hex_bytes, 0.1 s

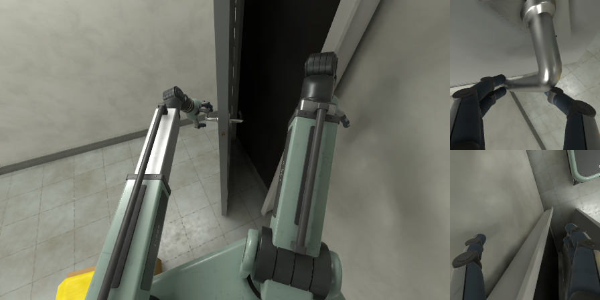R 314 485 452, 37 93 4, -93 37 -4, 126, tips 0 -75 146, 12 74 147, -12 74 147. L -89 663 702, 39 81 43, -30 55 -78, 58, tips 0 36 146, 12 -39 147, -12 -39 147. Camera 1641, 0 79 61, 100 0 0

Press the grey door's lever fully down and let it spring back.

80080080080080080000080080080080080080080080080080B85182A7F77EC7C3A6980080080080080C7FF8008147FA
